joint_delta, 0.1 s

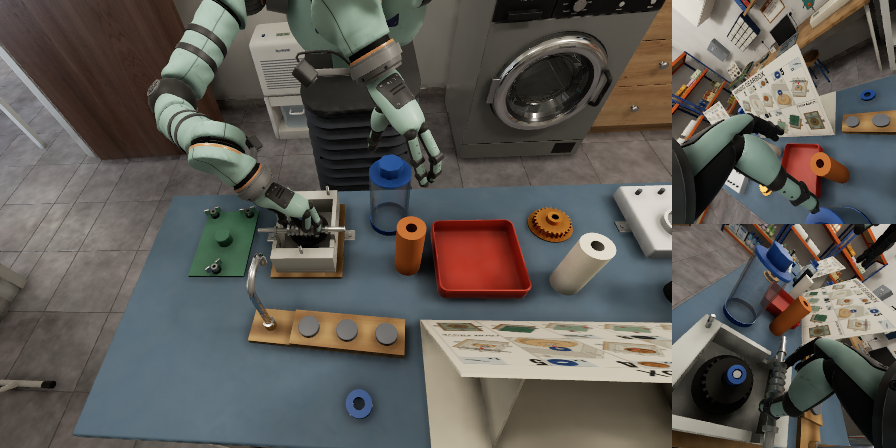R joints 61 42 -37 85 104 -85 -3, 567 -116 90, 0 0 -100, 36 93 0, 31, tips 13 9 105, 13 69 105, 5 38 53. L joints 118 34 -91 80 120 -118 150, 577 51 252, 0 0 -100, -73 -68 0, 81, tips 13 10 103, 18 -89 104, 3 -90 105. Torso joints 225. Base. Camera 940 7 601, -59 -9 -80, -2 99 -10

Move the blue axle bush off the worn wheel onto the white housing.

R506504500505506495507485t500512499i500489499m500500500 L500500500501500500501500 B500500500
